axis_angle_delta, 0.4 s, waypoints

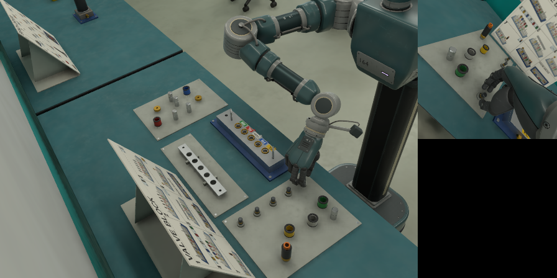R 427 90 838, -1 0 -100, 97 26 -1, 23, tips 15 28 124, 24 65 126, 6 66 125, -10 40 66, -21 39 60. Base. Camera 957 577 1733, -31 -63 -71, -84 54 -11

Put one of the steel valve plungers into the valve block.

position: 0.0 0.0 -0.5; rotation: 0.57 0.24 0.78 0.1; gripper: 0.8; thumb: 0.0 0.7 0.0; index: 0.0 -1.0 0.0; middle: 0.0 -0.8 0.0; ring: -0.1 0.0 0.0; little: 0.1 0.0 -0.1
base: 0.0 0.0 0.0
